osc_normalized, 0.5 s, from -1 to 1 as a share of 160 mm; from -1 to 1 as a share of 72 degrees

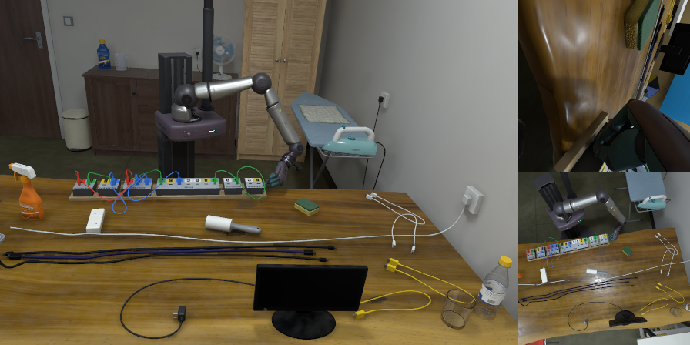R 381 269 786, -40 -73 -56, 92 -30 -26, 0, tips 16 38 124, 18 49 125, 6 43 69, -10 41 61, -22 40 55. Base. Camera 1751 -648 1647, -76 48 -43, 51 86 7

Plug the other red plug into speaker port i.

[-0.011, -0.175, -0.001, 0.000, 0.000, 0.000, 0.99, 0.025, 0.175, -0.107, 0.042, -0.177, -0.119, 0.000, 0.000, -0.018, 0.000, 0.006, -0.018, 0.005, 0.000, -0.012, 0.001, 0.004, 0.001]
